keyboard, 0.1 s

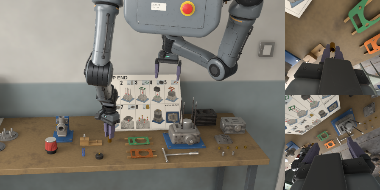R 142 595 1698, 0 100 0, 97 0 -23, 94. L -132 873 1600, 0 100 0, 73 0 -69, 19. Base. Camera 927, 1 38 92, 100 -3 0

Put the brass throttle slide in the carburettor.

L> a15 r11 w2 q10 x19
